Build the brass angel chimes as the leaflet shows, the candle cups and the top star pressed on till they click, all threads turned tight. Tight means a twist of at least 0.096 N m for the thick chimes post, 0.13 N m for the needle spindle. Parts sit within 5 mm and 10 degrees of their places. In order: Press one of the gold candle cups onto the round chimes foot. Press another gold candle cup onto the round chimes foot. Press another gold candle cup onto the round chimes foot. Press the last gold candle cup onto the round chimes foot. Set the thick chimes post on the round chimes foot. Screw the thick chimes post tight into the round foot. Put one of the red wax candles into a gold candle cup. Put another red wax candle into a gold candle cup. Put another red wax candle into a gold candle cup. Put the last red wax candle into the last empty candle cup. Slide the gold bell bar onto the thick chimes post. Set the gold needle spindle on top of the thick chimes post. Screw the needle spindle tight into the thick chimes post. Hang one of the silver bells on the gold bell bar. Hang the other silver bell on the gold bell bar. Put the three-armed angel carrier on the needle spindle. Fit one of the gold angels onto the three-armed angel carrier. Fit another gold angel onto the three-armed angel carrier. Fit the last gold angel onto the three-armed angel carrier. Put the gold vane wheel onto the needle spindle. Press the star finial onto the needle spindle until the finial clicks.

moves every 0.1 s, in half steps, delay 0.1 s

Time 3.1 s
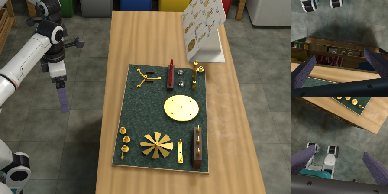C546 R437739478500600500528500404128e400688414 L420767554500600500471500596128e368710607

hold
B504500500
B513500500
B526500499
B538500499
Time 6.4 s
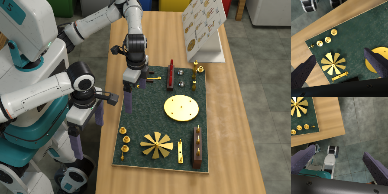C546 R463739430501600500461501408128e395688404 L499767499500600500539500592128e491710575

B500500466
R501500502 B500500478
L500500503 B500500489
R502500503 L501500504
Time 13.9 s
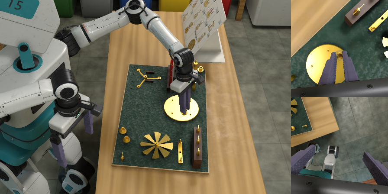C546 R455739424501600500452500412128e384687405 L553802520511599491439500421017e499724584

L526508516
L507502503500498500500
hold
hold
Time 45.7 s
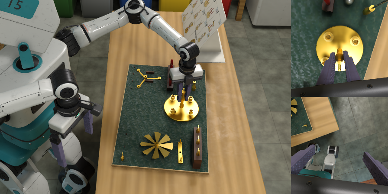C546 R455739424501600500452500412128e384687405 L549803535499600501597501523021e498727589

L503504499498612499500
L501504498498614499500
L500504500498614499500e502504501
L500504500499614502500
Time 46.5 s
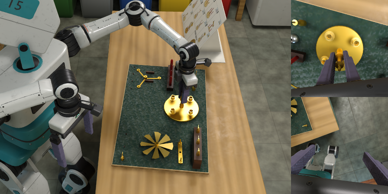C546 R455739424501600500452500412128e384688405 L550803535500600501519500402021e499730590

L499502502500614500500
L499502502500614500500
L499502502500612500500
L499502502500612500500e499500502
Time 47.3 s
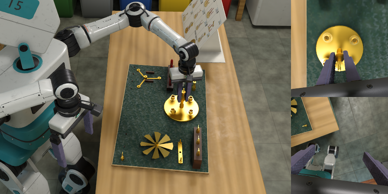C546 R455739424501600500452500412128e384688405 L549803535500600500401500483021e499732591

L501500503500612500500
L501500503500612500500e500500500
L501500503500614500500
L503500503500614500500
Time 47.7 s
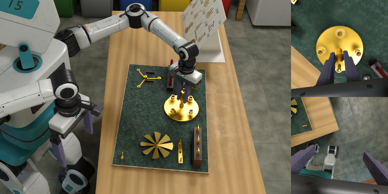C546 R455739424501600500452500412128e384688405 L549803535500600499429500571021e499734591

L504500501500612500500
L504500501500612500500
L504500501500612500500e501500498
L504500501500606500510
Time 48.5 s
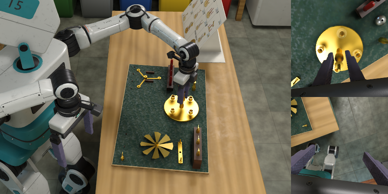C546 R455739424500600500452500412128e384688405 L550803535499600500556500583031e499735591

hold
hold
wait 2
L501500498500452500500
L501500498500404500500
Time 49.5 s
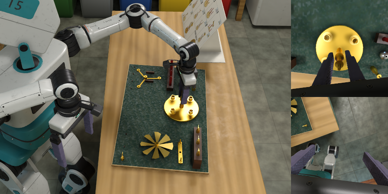C546 R455739424500600500452500412128e384688405 L550803535500600500482500598031e499734591

L502500501500382500500
L500500500500384500500e498490499
L500500500500384500500
L500500500500384500500
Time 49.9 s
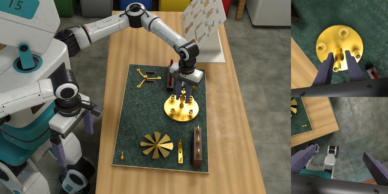C546 R455739424500600500452500412128e384688405 L550803535500600500408500539031e499733591

L500500500500384500500
L500500500500384500500
L500500500500384500500e499488497
L500500500500382500500
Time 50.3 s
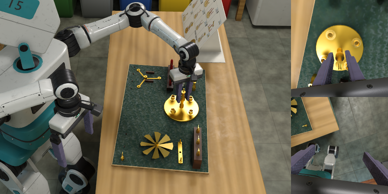C546 R455739424500600500452500412128e384688405 L550803535500600500411500454031e499733591

L500500500500382500500
L500500500502384501500
L500500500502384501500
L501500498500384500500
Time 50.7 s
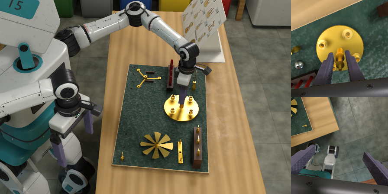C546 R455739424500600500452500412128e384688405 L550803535500600500479500402031e499731590

L500500500501384498500e499488497
L499500502501382498500
L500500500500382500500
L500500500500384500500
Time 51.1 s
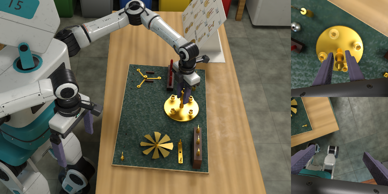C546 R455739424501600500452500412128e384688405 L550803535500600500553500415031e499729590

L500500500500384500500
L500500500500384500500e500488494
L500500500500384500500
L500498500500390500469
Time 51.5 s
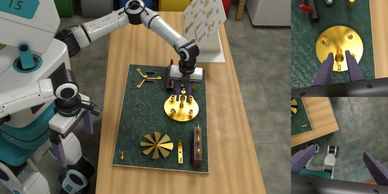C546 R455739424500600500452500412128e384688405 L550803535500600500600500497031e498728589

L500500500500428500500
L500500500500470500500
hold
hold
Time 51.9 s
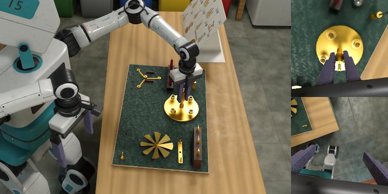C546 R455739424501600500452500412128e384688405 L549803535500600500592500540021e498727589

hold
hold
L502500501500548500500
L502500501500596500500
L502500501500616500500e500502500
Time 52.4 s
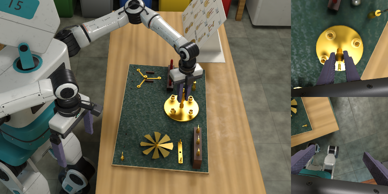C546 R455739424501600500452500412128e384688405 L549803535500600500596500527021e498727589

L502500501500618500500
L502500501500618500500
L502500501500616500500
L502500501500616500500
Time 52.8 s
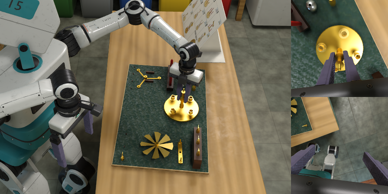C546 R455739424501600500452500412128e384688405 L549803535500600500582500443021e498729589

L502500501500616500500
L502500501500616500500e499502502
L502500501500618500500
L502500501500618500500
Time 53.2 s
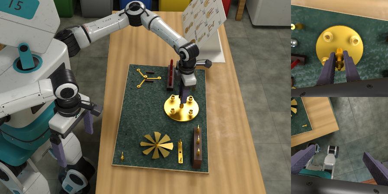C546 R455739424501600500452500412128e384688405 L550803535500600500510500400021e499730590

L502500501500616500500
L502500501500616500500e499502502
L502500501500616500500
L502500501500618500500
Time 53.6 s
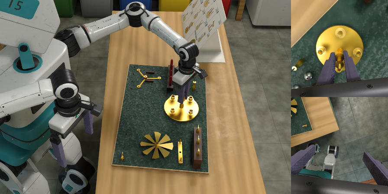C546 R455739424501600500452500412128e384688405 L550803535500600500430500429021e499732590

L502500501500618500500
L502500501500616500500
L502500501500616500500e500500500
L502500501500616500500
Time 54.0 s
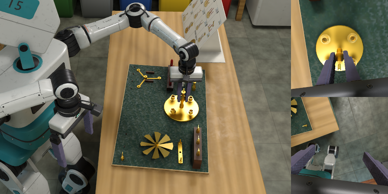C546 R455739424501600500452500412128e384688405 L549803535500600500400500509021e499733591

L502500501500618500500
L502500501500618500500
L502500501500616500500
L502500501500616500500e501500498
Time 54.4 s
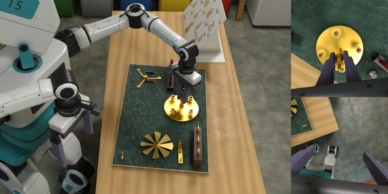C546 R455739424501600500452500412128e384688405 L549803535500600500435500576021e499734591

L502500501500616500500
L502500501500616500500
L502500501500610500510
L502500501500572500500
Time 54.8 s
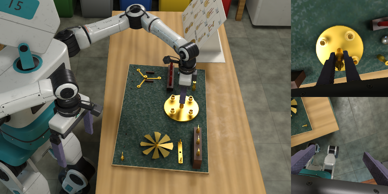C546 R455739424501600500452500412128e384688405 L549803535500600500527500596021e499735591

L502500501500530500500
hold
hold
hold
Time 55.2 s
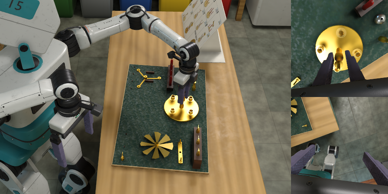C546 R455739424501600500452500412128e384688405 L550803535500600500557500582031e499736591

hold
L500500500500452500500e501492498
L500500500500404500500
L500500500500386500500
L500500500500384500500
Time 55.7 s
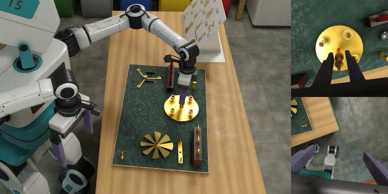C546 R455739424501600500452500412128e384687405 L550803535500600500515500599031e499735591

L500500500500382500500e498490499
L500500500500382500500
L500500500500384500500
L500500500500384500500
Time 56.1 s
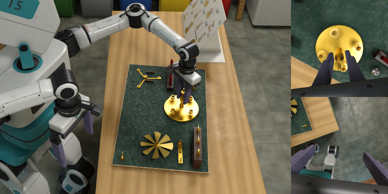C546 R455739424500600500452500412128e384688405 L550803535500600500433500574031e499734591

L500500500500384500500
L500500500500384500500e498490499
L500500500500384500500
L500498500500382500500
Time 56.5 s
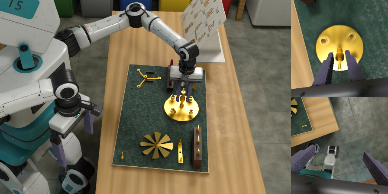C546 R455739424501600500452500412128e384688405 L550803535500600500400500497031e499733590

L500500500500382500500
L500500500500384500500
L500500500500384500500e499490497
L500500500500384500500
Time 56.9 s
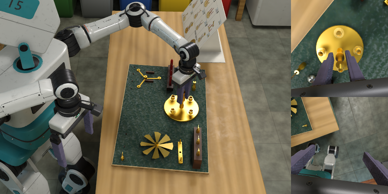C546 R455739424500600500452500412128e384688405 L550803535500600500439500421031e499732590

L500500500502384501500
L500500500502384501500
L500500500501382498500
L500500500501382498500e498490499
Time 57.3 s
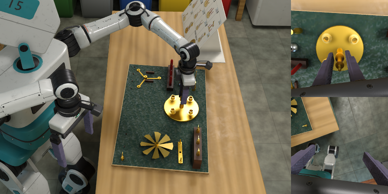C546 R455739424500600500452500412128e384688405 L550803535500600500521500402031e499731589

L500500500500384500500
L500500500500384500500
L500500500500384500500
L500500500500384500500e500488496
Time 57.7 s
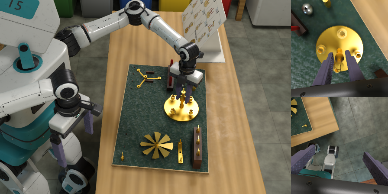C546 R455739424501600500452500412128e384688405 L550803535500600500589500454031e499729589

L500500500500382500500
L498500499500390500469
L498500499500430500500
L500500500500470500500
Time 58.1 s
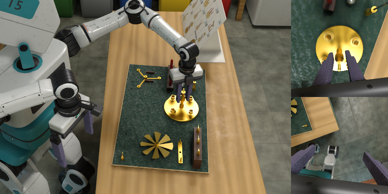C546 R455739424501600500452500412128e384687405 L549803535500600500594500533031e498727589

hold
hold
hold
hold
L502500501500548500500
